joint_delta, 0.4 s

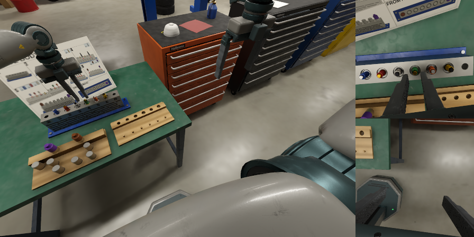R joints -16 127 20 121 -59 73 -142, 454 -397 287, 0 0 -100, 0 -100 0, 128. L joints 93 31 -93 78 -87 90 -124, 714 211 143, 0 0 -100, 17 -98 0, 27. Torso joints 687. Base. Camera 124 -30 583, 55 -23 -80, -39 -92 0

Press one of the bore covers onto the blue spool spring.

R501501501499501501499500 L553595508709541531615511 T499 B500500500
